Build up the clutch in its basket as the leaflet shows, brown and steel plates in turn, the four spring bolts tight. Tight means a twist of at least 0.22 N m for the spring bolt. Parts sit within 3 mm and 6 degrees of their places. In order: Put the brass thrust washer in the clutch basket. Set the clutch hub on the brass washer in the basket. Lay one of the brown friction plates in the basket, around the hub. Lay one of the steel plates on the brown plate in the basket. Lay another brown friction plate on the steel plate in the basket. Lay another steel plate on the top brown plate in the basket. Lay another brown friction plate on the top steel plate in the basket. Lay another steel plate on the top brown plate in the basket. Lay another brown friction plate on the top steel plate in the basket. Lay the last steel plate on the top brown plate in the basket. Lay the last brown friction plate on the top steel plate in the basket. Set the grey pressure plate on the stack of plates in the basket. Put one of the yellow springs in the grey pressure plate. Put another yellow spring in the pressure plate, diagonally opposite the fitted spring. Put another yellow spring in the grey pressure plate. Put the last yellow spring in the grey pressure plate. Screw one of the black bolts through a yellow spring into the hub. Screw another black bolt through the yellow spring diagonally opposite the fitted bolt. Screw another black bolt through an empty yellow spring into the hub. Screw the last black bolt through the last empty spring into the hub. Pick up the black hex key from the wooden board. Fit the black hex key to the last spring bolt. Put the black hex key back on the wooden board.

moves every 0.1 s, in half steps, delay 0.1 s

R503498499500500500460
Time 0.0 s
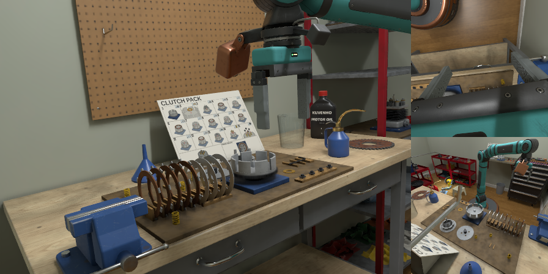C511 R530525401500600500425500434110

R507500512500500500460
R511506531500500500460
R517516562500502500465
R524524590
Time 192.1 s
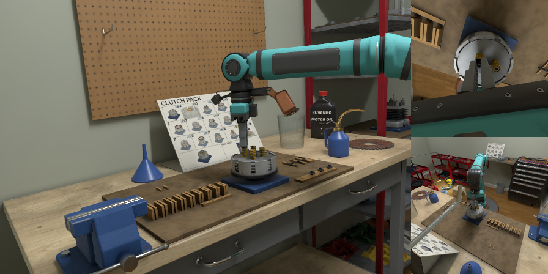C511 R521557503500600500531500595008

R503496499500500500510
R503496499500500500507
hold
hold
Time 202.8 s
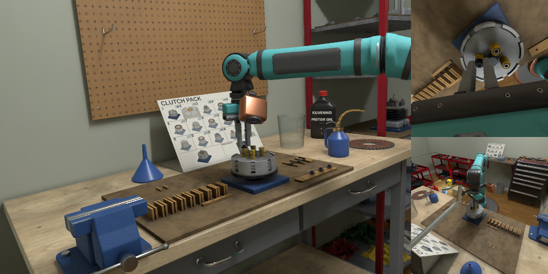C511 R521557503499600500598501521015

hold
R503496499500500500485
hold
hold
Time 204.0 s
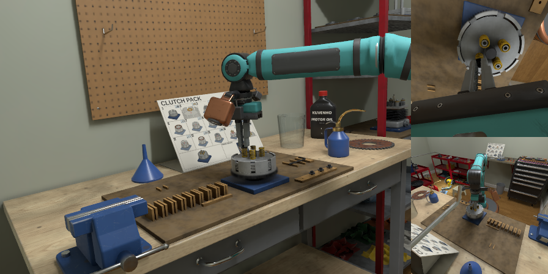C511 R521557503500600500583500444008

R503498499502644501500
R503496499502644501500
R503496499502644501500
R503496499502644501500
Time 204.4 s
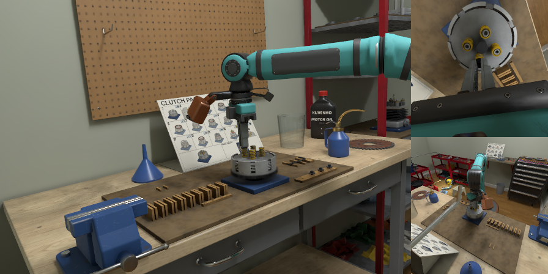C511 R521557503500600500515500401008

R503496499502642501500
R503496499500642500500
R503496499500644500500
R503496499500644500500
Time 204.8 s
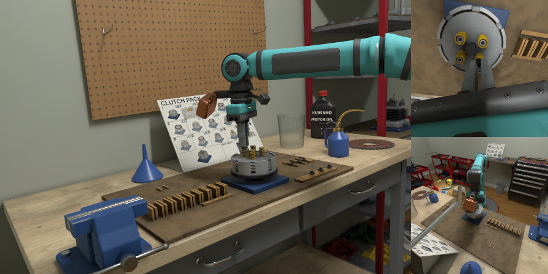C511 R521557503500600500430500429008

R503496499501644498500
R503496499501644498500
R503496499501644498500
R503496499501644498500
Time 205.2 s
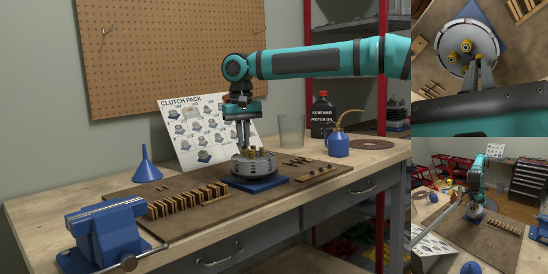C511 R521558503500600500400500493008

R503496499500642500500
R503496499500642500500
R503496499500644500500
R503496499498620499500
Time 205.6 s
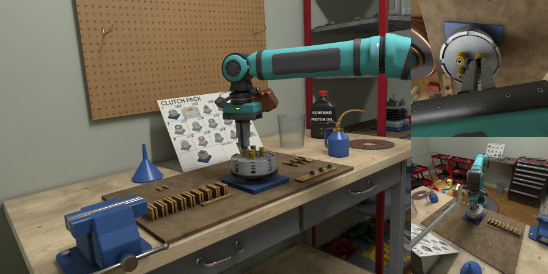C511 R521558503500600500434500575008

R503496499498576499500
hold
hold
hold
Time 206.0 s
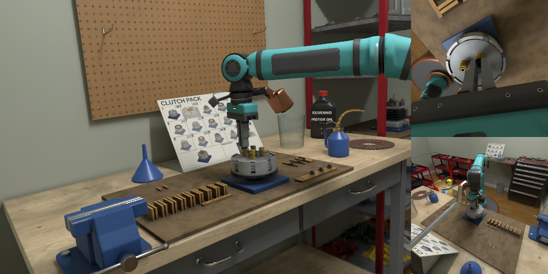C511 R521557503500600500462500592009

hold
R503496499500500500510
R503496499500500500508
hold
hold
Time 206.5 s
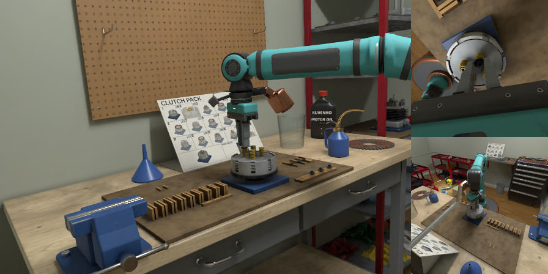C511 R521557503500600500462500593017

R503496499
R506480499500498500500
R514464500500488500504
R548464503500454500500
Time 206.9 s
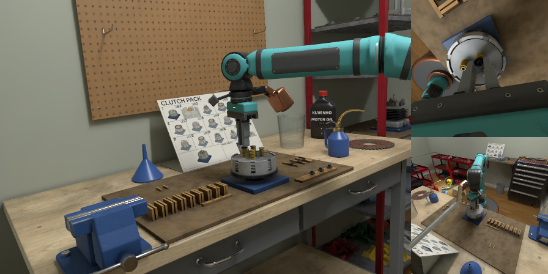C511 R522556503500600500462501592018

R585480506500418500500
R615496507500390500500
R625510506501378503500
R625530506502378501500
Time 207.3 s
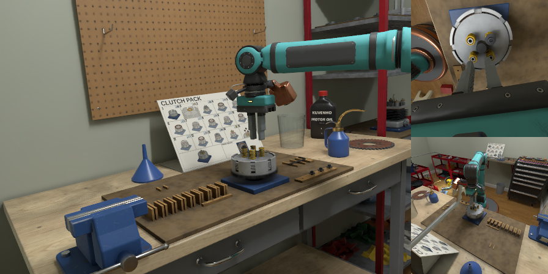C511 R537554504500600499419501559021

R621548506502380501500
R616566505500386500500
R611576506500390500500
R607580506500394500500
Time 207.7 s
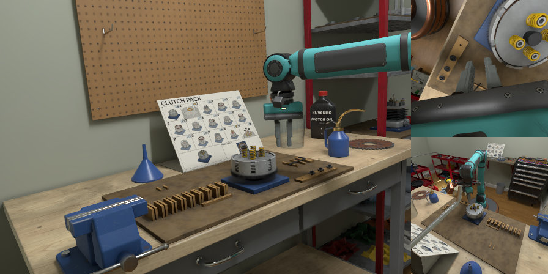C511 R554562504500600499400500504021

R599578506502400501500
R584564503502418501500
R564550502502438501500
R540528500502462501500
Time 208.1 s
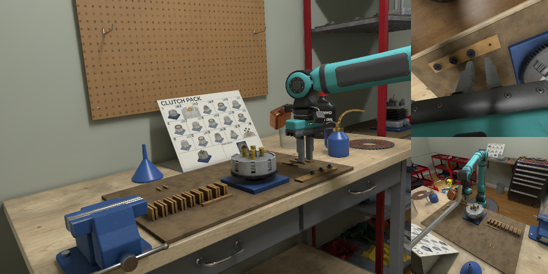C511 R571575505500600500414500448021

R519514501500480500500
hold
R503498499
hold
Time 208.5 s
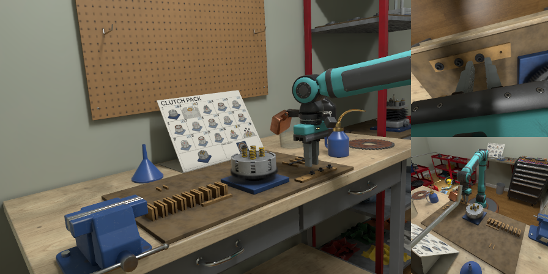C511 R573577505500600500419500441021

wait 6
R501498498
R499498497
hold
hold
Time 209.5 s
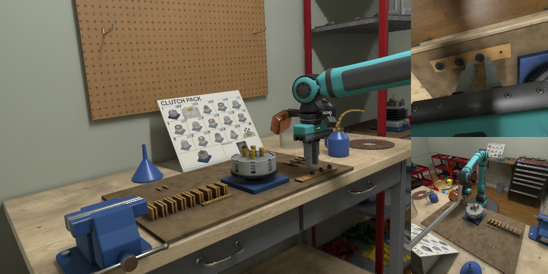C511 R573577505500600500419500441021

hold
R501510498
R501522498
R501528498
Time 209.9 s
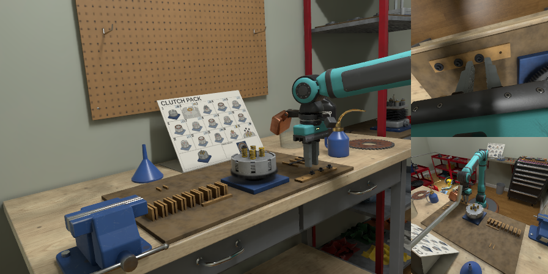C511 R573579505500600500419500441021

R503526499
R503518499
R503510499
hold
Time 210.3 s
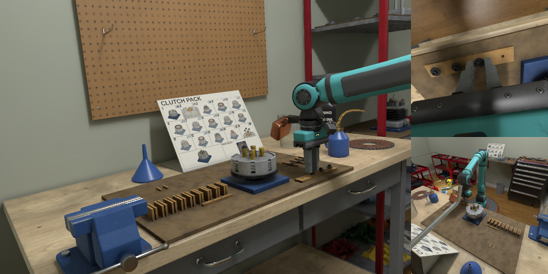C511 R573582505500600500419500441021

R501500498
R501498498502500501480
hold
R501498498
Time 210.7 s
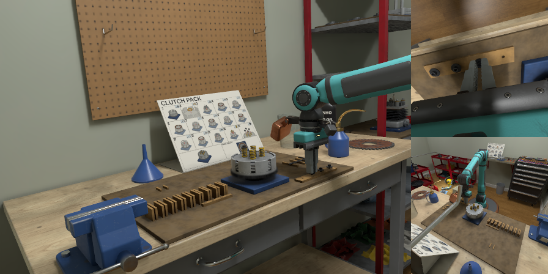C511 R573583505500600500419500441009

hold
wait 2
R501484498
R498470499500496500500
R488452497500476500500
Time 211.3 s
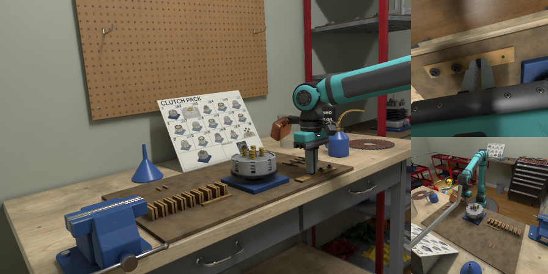C511 R573582505500600500419500441008

R472442496500450500500
R452436492500416500500
R436432491500388500500
R427430490500370500500
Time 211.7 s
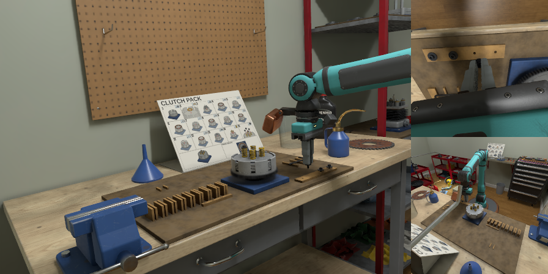C511 R569574505500600500435500424008

R421430488500362500500
R421430488499360502500
R421432488497360501500
R421434488498360499500
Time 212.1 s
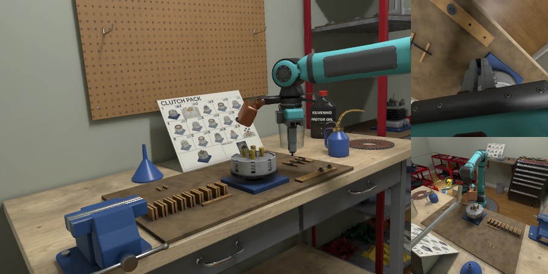C511 R556563503500600501506501400008

R421440488498360499500
R423452490500362500500
R427468490499370502500
R441488492499394502500
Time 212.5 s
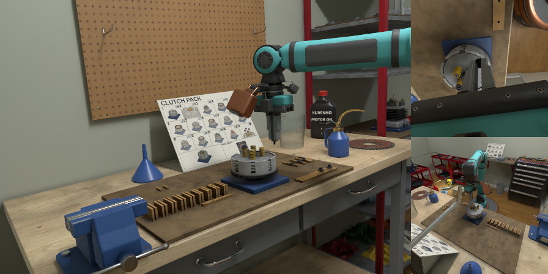C511 R541552502500600500582500443008

R458504494500424500500
R479508496500458500500
R492506497
hold
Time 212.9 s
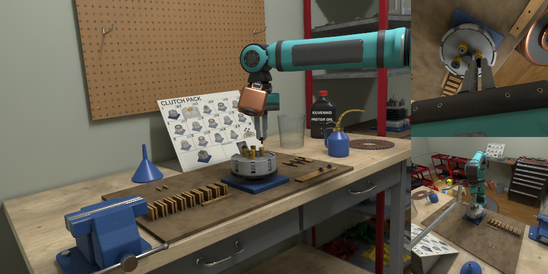C511 R535552501500600500598500480008

R503498499500498500500
hold
hold
hold
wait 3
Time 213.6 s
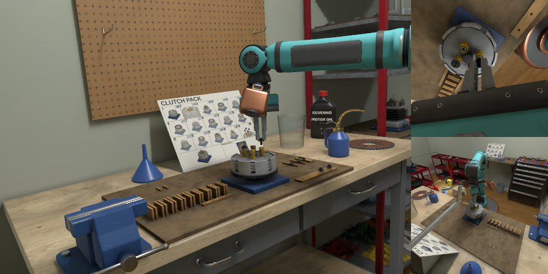C511 R534553501500600500599500483008

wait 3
R503500499
R503504499
R503508499
R503510499
R503510499
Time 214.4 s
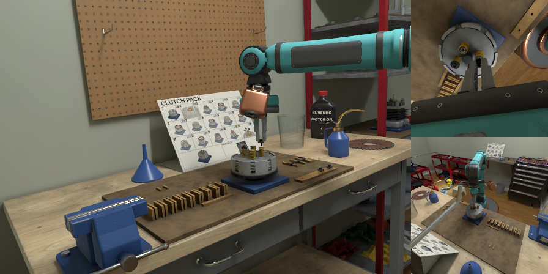C511 R534554501500600500599500483008

R503512499
R503512499
R503512499
R503508499
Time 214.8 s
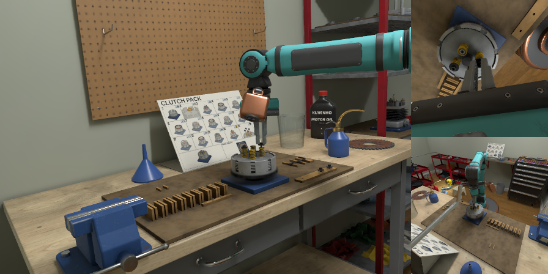C511 R534556501500600500599500483008

R503504499
R503498499
hold
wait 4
R503498499500544500500
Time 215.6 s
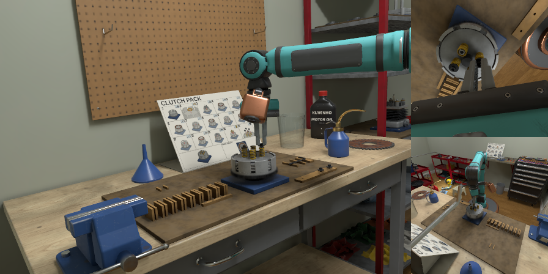C511 R534557501500600500599500483008

R503498499500588500500
R503498499500624500500
R503498499500636500500
R503498499502638501500
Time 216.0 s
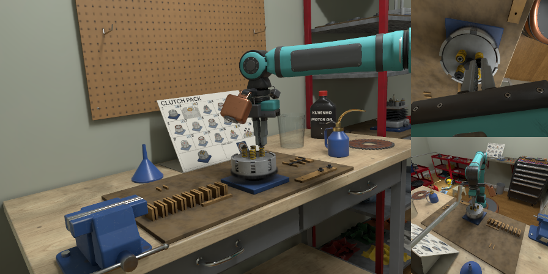C511 R534557501500600500579500439008

R503498499502640501500
R503498499502640501500
R503498499502640501500
R503498499500640500500
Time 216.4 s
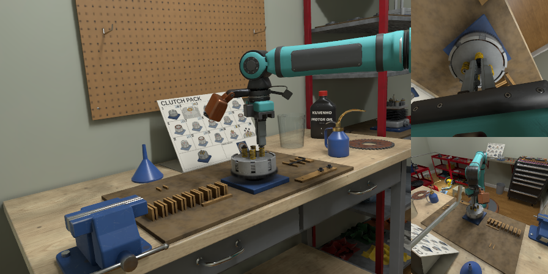C511 R534557501500600500501500400008

R503498499500640500500
R503498499500640500500
R503498499501640498500
R503498499501638498500
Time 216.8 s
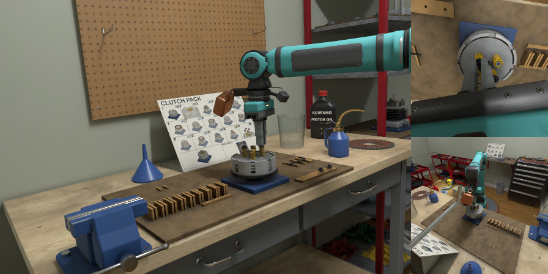C511 R534557501500600499429499430008

R502498501501638498500
R503498499501638498500
R503498499501640498500
R503498499501640498500
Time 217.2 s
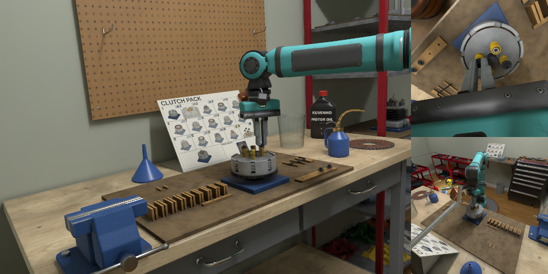C511 R534557501500600500400500492008

R503498499501640498500
R503498499501640498500
R503498499501640498500
R504498501500640500500
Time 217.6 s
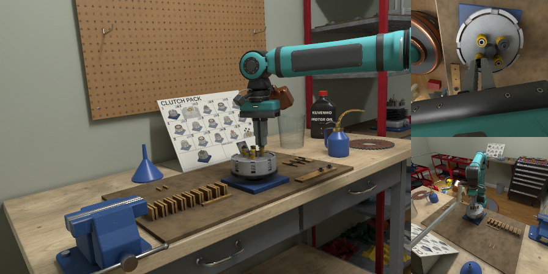C511 R534557501500600500425500566008

R504498501500640500500
R503498499500640500500
R503498499500636500500
R503498499500604500500
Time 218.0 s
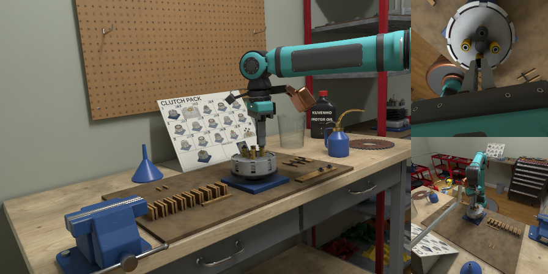C511 R534557501500600501496499600008

R503498499500560500500
hold
hold
hold
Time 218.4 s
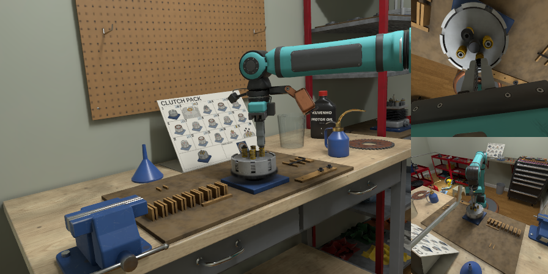C511 R534557501500600500531499595008

hold
R503498499499502502510
R503498499499502502507
hold
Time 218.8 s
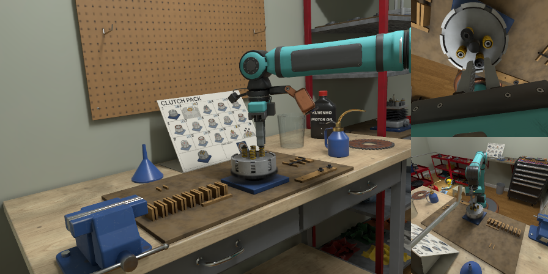C511 R534557501500600500532500595017

hold
R503498499500484500500
R503498499500440500500
R503498499500398500500
